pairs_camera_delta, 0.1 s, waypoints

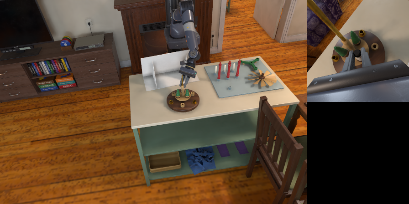R 201 -114 1596, -35 93 8, -79 -34 51, 20. Base. Camera 1112, -11 -74 -67

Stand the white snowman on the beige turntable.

position x=+0 y=+0 z=-1 grip=+10 | base forward=+0 left=+1 turn_left=+0.0
